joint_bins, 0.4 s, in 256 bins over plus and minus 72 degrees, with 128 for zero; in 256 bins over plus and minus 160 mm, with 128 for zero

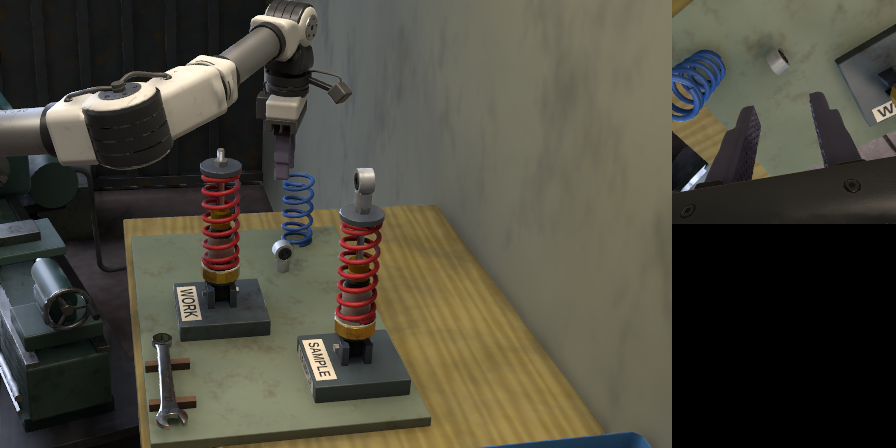R joints 27 101 -83 87 -80 98 72, 771 164 203, -1 -1 -100, -19 -98 1, 40. Torso joints 671. Base. Camera 709 -1298 798, 9 90 -43, 100 -8 5

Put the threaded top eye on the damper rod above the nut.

127 123 125 128 123 124 100 93 128 128 128 128
